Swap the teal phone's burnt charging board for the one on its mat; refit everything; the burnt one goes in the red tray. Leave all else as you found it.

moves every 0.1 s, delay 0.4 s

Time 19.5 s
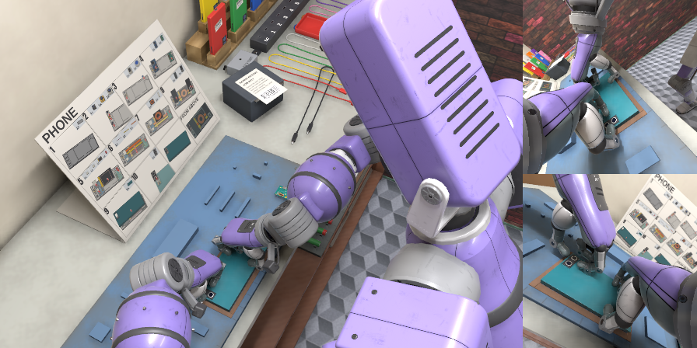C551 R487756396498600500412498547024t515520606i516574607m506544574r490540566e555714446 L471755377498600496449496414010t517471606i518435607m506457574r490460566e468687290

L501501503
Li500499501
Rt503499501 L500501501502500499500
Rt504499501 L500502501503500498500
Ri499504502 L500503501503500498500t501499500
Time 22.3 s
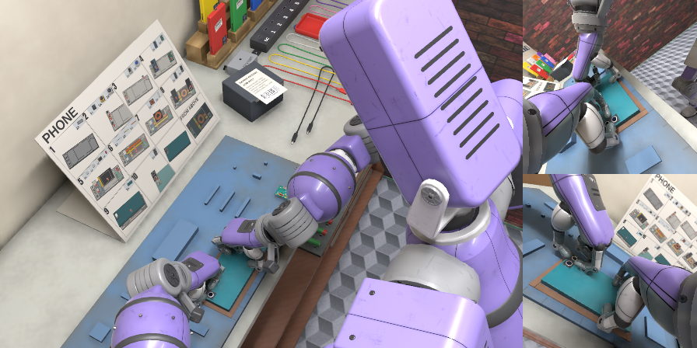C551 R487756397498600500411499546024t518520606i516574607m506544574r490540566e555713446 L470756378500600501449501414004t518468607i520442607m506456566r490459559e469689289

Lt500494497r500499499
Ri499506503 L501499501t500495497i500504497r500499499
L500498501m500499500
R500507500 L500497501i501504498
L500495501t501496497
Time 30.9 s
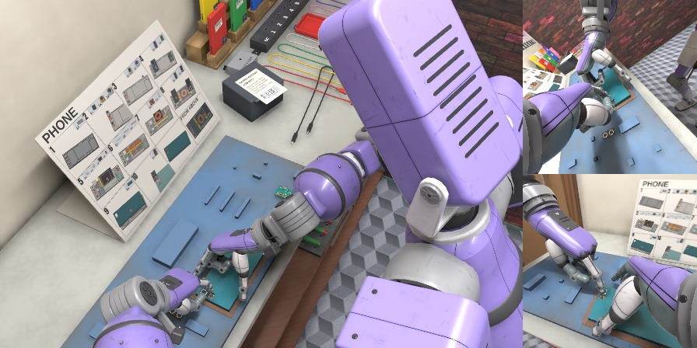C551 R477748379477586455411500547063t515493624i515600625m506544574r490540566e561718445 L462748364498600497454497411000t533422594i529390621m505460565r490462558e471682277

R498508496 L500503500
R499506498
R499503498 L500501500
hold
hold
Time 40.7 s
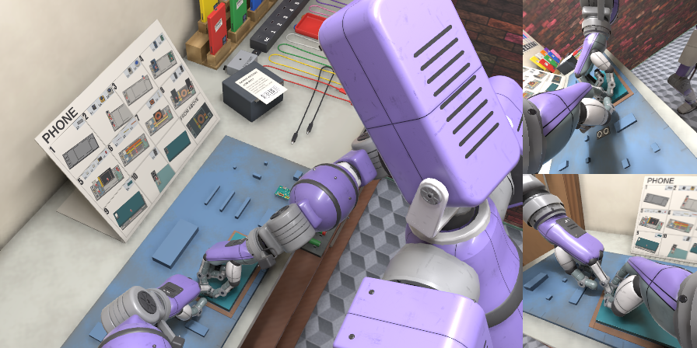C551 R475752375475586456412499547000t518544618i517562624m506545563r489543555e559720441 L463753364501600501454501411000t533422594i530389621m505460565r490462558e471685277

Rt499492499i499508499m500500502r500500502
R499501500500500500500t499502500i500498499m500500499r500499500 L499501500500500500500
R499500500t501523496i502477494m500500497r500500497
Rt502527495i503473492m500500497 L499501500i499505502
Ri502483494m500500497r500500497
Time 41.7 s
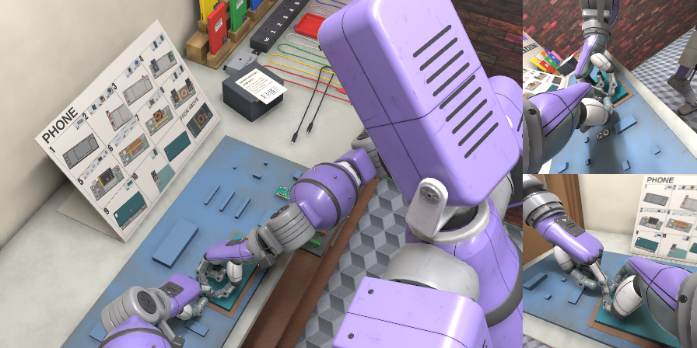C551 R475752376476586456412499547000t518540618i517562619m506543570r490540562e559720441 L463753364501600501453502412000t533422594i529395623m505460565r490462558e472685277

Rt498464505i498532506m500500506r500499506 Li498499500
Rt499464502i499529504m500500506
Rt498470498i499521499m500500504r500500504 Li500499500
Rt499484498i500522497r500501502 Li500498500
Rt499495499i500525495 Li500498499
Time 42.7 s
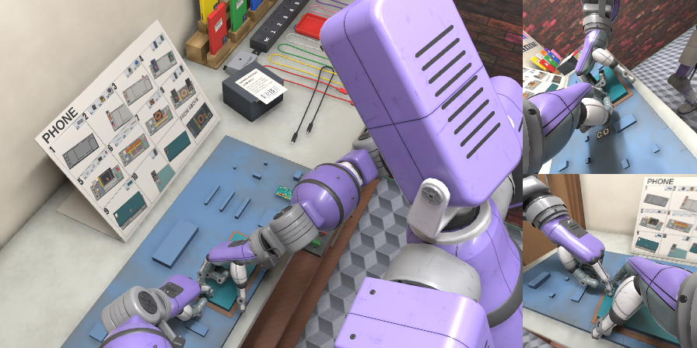C551 R476751375476586455411499546057t515491624i515584627m506543574r490540566e560720441 L463753364501600501454501411000t533422594i527392622m505460565r490462558e472685277

R503499503i500487505 L500499500i501498499
R503499503
R503498503500500499500i500496501 L499496500498500501500i501499500
R503498504 L499493500496500502500
R502499504 L499494500496500502500
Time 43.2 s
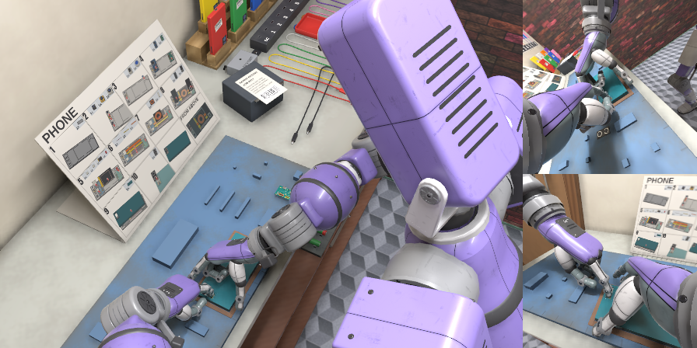C551 R476751376476586456412499547066t515493624i515606623m506543574r490540566e560720442 L462753364501600501454501411000t533422594i528391621m505460565r490462558e471685277

R502499502 L500496500
R502499501
L500499499
hold
hold
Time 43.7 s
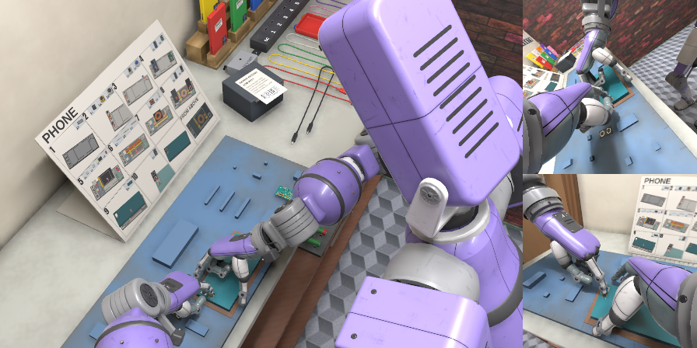C551 R477751378476586456412500547063t515493624i515600625m506543574r490540566e561719443 L462751364498600496454496411000t533422594i529390621m505460565r490462558e471683278

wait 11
R498502500 L501501500
R497504499 L501502500
R497507497 L501504500
R497509496 L501504500
R498507496 L500503500
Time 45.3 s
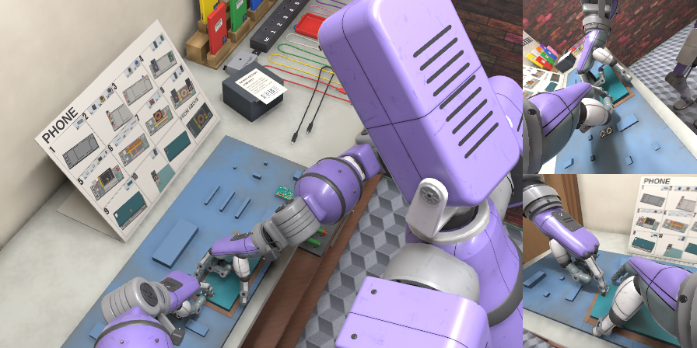C551 R477750378477586456412500547063t515493624i515600625m506543574r490540566e562719444 L462750363498600496454496411000t533422594i529390621m505460565r490462558e471683278

R499505497 L500502500
R499503498
R499502499
hold
hold
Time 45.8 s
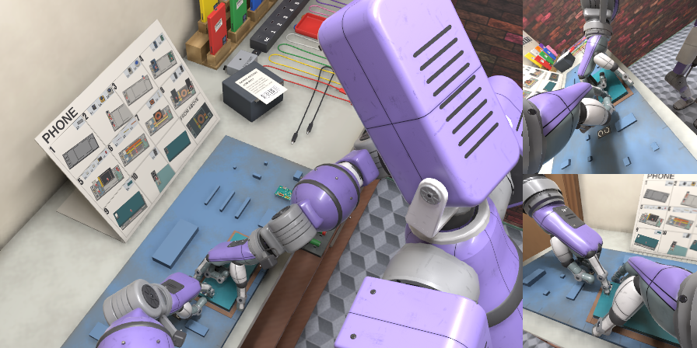C551 R476754376477587456412500547063t515493624i515600625m506543574r490540566e561721441 L462752363498600496454496411000t533422594i529390621m505460565r490462558e471684278

hold
Rt500508500i500493500
Rt500511499i500488496 L500501500
R500500500500499499500t500512496i500491498 L500502500
R500500500t500510501i500491501m500500499r500500499 L500503500
R500499500499500499500t499510502i500488504m500500497r500500497 L500504500
Rt500511503i501485502 L501505500i499501500
R500500500500500499500t501513499i501484500m500500497r500500497 L501506500
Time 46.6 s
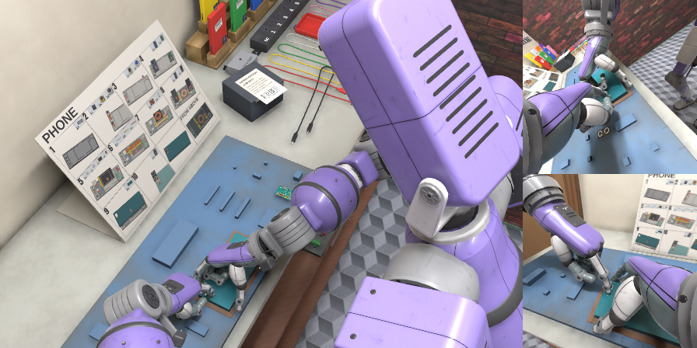C551 R476755376476586456412500547055t516499624i515594625m506543574r490540566e561721441 L462752363498600496454496411000t533422594i529390621m505460565r490462558e471684278

R500501500500500499500t501514498i501484499m500500497r500500497 L500507499
Rt500515498i500482499m500500497 L500508499
Rt501517499m500500497r500500497 L500508499i499501501
R500500500500500501500 Li499502501
Rt501515499m500500497r500501497 L500508500
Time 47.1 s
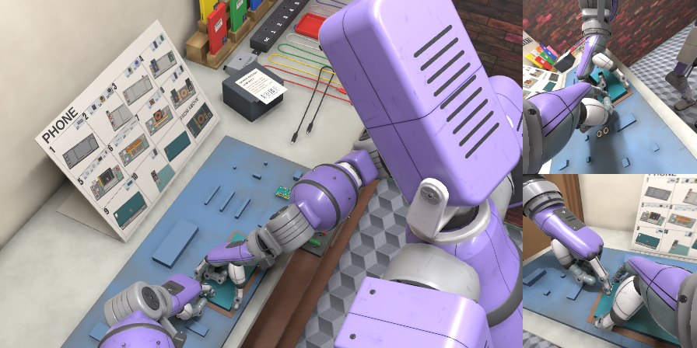C551 R476754376478587455411502546049t515504624i516593625m506543571r490540563e560721441 L463753364499600497454497411000t533422594i529390621m505460565r490462558e471685278

R500501500 L501508500497499502500
R500501500501500501500
Rm500501498r500501498 Li499502502
L500508499
hold
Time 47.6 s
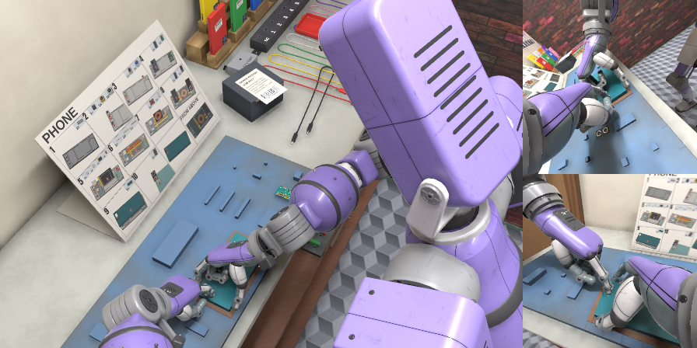C551 R476754376478586455411501546049t515505624i515594624m506543567r490540559e561721441 L462754364500600499453499411000t533422594i529390621m505460565r490462558e471685278

Rm500501499r500501499 Li498501501
Li498500500
hold
Rt500519498i501474499r500500501
Rt501529496i502465497m500500501r500500502
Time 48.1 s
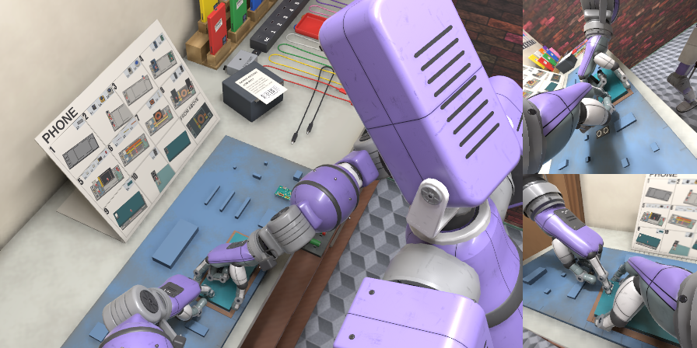C551 R476754376478587455411501546050t516505624i515594624m506545563r490543556e561721441 L463754364500600499454499411000t533422594i529390622m505460565r490462558e471685277

Rt501530496i502464497m500499502
Rt502531495i503462496 Li498501500
Rt502532495r500499501
Rt502533494i503460495
R500500499t501534494i502459495
Rt501535493i502458494
Rt502536493i503457493
Rt502537493i503455493
Rt502538492
R500499499t502539492i503453492r500501499
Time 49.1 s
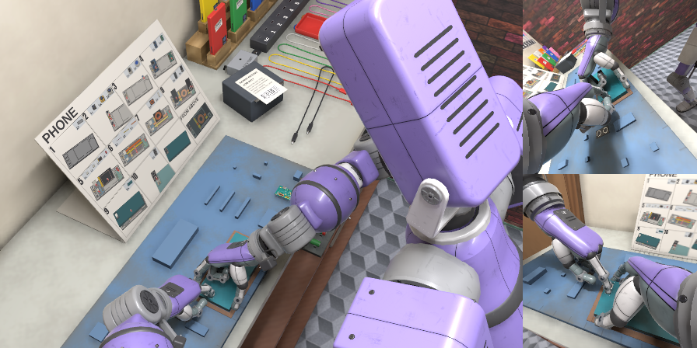C551 R476754376478587455411501546049t516506624i515595624m506544565r490542558e561721441 L463754364500600499454499411000t533422594i529390621m505460565r490462558e471685277

R500498499t503540491i504452491m500500499 Li498502501
R500497499
R500496499t504542490i505450490
R500494499
Rt504544489i505448489m500501499
R499493499i505446488r500500499 Li497502502
Rt504545488i505445488e497497502
hold
Rt506545488i507444488 Li498501501
Li498500500
hold
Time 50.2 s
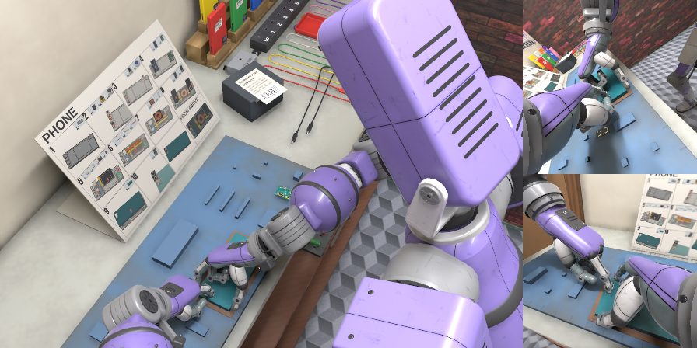C551 R476754375478587456411501546048t515507624i514596624m506545563r490543557e560721441 L462754364500600499454499411000t533422594i529390621m505460565r490462558e471685277

L501511499i498501500
L502512499i498500500
R499493500 L502513499i497501500
L502513499i498502501
L501513499
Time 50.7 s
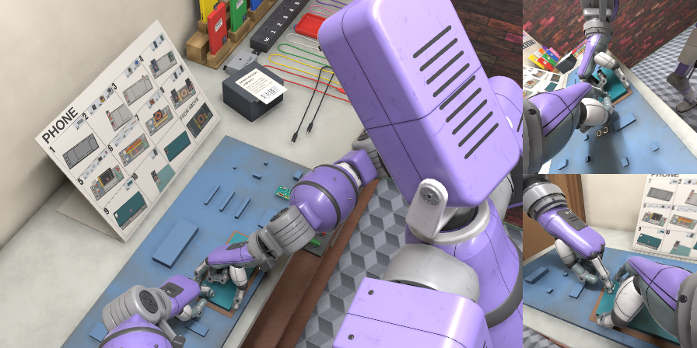C551 R476754375478587455411501545048t514507624i512596623m506545563r490543556e560720441 L462754363500600499454499411000t533422594i529390622m505460565r490462558e471685277

R499492500 Li498502501
hold
hold
L502511499
R499493501 L502510499
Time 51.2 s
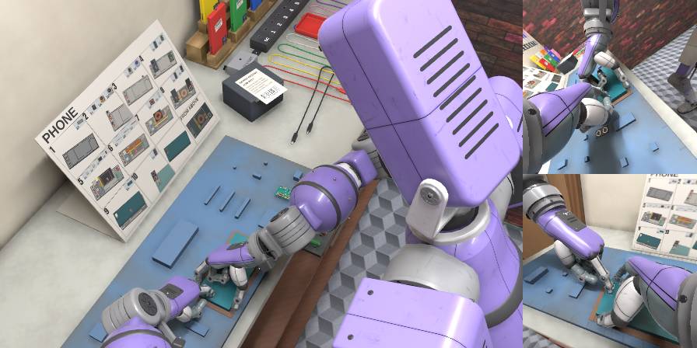C551 R476754375478587456411501546048t514508624i513596623m506545563r490543556e560721441 L463754363500600501454501411000t533422594i529390621m505460565r490462558e472686277

L501509499
L501507499
hold
L501506499
Li499503502
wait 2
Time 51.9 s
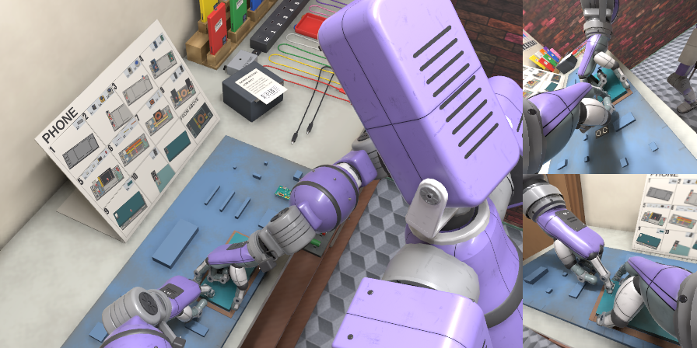C551 R476754375478587456411501546048t514508624i513596623m506545563r490543556e560721441 L463754363500600500454500411000t533422594i528390621m505460565r490462558e472685277

Li499502501
R500493500
Li499501500
R501493500
Li499502500
Ri507442487m500500499 Li499503501
hold
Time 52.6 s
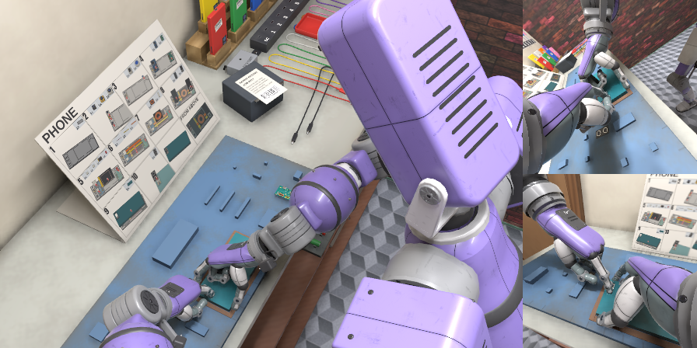C551 R476754375478587456411501546048t514508624i513597623m506545563r490543556e560721441 L463754363500600499454499411000t533422594i528390621m505460565r490462558e471685277

hold
L501508499i499504502
L502510499
L502511499i499504502
R500492500
L502512499
R500491500
hold
Rt506545487i507443489 Li499503501
